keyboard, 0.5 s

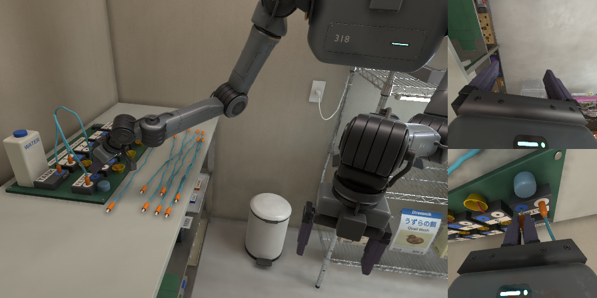R -389 511 763, -59 78 19, -29 1 -96, 12. L 207 364 321, 0 100 0, 95 0 -32, 94. Base. Camera 590, 3 48 88, 100 -6 0

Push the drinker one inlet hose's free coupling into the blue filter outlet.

R> d2 f14 s1 x12
